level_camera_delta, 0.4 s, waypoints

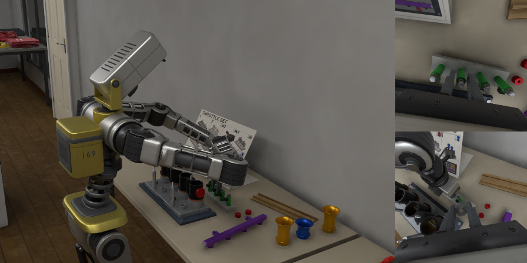R 127 741 1664, 14 77 62, 97 0 -22, 25. L 101 880 1780, 0 100 0, 49 0 -87, 28. Base. Camera 931, 1 33 95, 100 -2 0

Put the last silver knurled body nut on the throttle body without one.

R495500502500497500490 L500493500499500500472 B500500500
